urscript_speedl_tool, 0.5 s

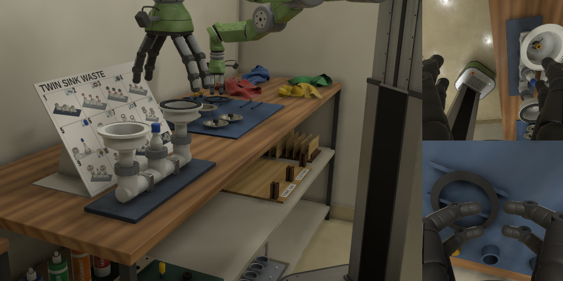R 26 440 2011, 0 100 0, -3 0 -100, 24, tips 18 -20 130, 18 20 130, -18 20 131, -18 -20 130. L -80 183 967, 0 100 0, -83 0 56, 126, tips 18 74 147, 18 -74 147, -18 -74 147, -18 74 147. Base. Camera 492, 0 31 95, 100 0 0

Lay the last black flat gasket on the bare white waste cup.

speedl(in_tool([-0.001, 0.002, 0.027, 0.00, 0.00, 0.00]), a=5) # right
rq_move(207) # right
set_thumb([0.000, 0.000, 0.000]) # right
set_index([0.000, 0.000, 0.000]) # right
set_middle([0.000, 0.000, 0.000]) # right
set_ring([0.000, 0.000, 0.000]) # right
speedl(in_tool([0.000, 0.000, 0.000, 0.00, 0.00, 0.00]), a=5) # left
rq_move(0) # left
set_thumb([0.000, 0.000, 0.000]) # left
set_index([0.000, 0.000, 0.000]) # left
set_middle([0.000, 0.000, 0.000]) # left
set_ring([0.000, 0.000, 0.000]) # left
set_base([0.000, 0.000, 0.000])
